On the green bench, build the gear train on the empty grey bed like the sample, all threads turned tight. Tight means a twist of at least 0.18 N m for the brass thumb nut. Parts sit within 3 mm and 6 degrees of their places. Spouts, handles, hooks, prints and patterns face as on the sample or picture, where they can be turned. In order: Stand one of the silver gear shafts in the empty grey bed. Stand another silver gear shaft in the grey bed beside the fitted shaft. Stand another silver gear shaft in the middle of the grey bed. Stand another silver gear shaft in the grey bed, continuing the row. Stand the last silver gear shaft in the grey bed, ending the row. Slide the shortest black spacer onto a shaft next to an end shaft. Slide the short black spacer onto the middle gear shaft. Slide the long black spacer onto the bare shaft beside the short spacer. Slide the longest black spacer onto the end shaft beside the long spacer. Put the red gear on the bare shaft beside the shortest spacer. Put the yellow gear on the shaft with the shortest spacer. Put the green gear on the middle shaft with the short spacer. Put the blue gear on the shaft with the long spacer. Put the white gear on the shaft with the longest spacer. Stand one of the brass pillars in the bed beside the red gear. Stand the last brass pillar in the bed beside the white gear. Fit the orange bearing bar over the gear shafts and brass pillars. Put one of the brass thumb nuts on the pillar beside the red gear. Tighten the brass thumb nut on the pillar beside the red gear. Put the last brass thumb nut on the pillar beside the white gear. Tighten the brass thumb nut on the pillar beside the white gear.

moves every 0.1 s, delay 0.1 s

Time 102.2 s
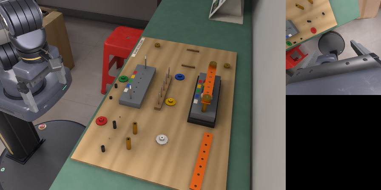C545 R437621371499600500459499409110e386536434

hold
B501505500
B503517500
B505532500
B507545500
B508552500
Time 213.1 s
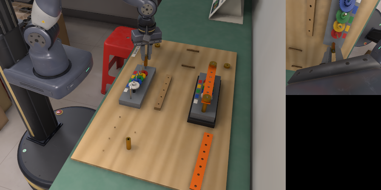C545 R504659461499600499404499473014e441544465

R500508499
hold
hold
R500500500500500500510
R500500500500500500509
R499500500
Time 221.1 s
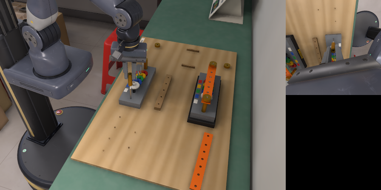C545 R490644416499600499400499507015e428541453

R499523500
R499528500
R500528500
R500523500
R500516500
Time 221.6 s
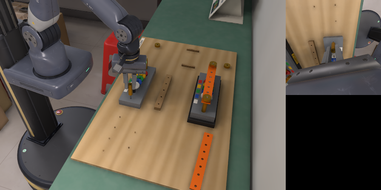C545 R490659416499600499400499507015e435544449

R499508500
hold
hold
R499500500500500500510
R499500500500500500509
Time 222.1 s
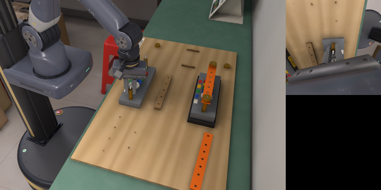C545 R490661416499600499400499507015e436544448

hold
hold
R500493500
R500481500
R499470500
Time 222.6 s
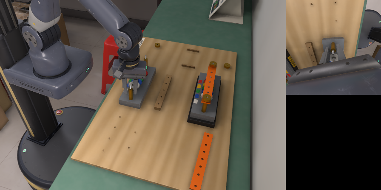C545 R490659416499600499400499507024e434543449

R499462500
R505465496499499498500
R514476491497496496500
R524489484494494494476
R534499479492492491500
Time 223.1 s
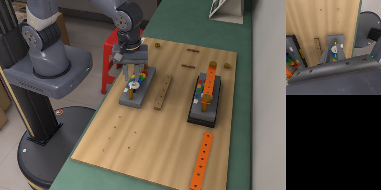C545 R494643413503600496400504503024e429541452

R538506476492491489500
R539509476492490489500
R539510476491490489500
R539510476492489488500
R539510476493489487500
